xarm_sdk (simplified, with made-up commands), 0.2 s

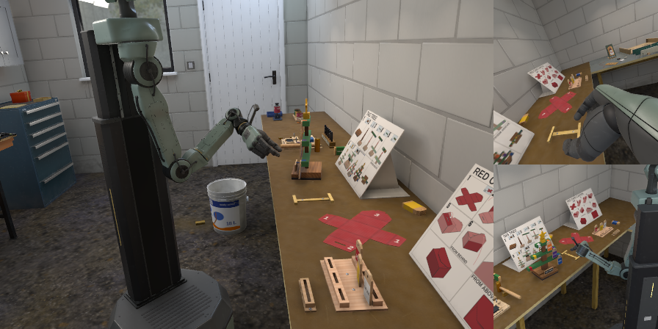R 362 395 178, 66 48 -57, 58 -81 0, 28, tips 19 23 149, 20 88 150, 8 53 90, -13 48 80. Base. Camera 1334 -640 601, -71 63 -32, 68 73 -6
arm.set_servo_cartesian([361.9, 395.2, 177.5, -179.9, -54.9, 35.6])
arm.set_gripper_position(206)
arm.move_thumb(19.5, 23.5, 148.8)
arm.move_index(19.5, 88.4, 149.8)
arm.move_middle(8.2, 52.6, 89.8)
arm.move_ring(-13.3, 48.4, 80.1)
base.move(0.0, 0.0, 0.0)

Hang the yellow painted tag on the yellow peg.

arm.set_servo_cartesian([392.1, 348.7, 177.4, -180.3, -54.6, 35.3])
arm.set_gripper_position(205)
arm.move_thumb(19.4, 23.4, 148.8)
arm.move_index(19.4, 87.8, 150.3)
arm.move_middle(8.2, 52.7, 89.9)
arm.move_ring(-13.3, 48.2, 80.5)
base.move(-0.3, 0.0, 0.0)
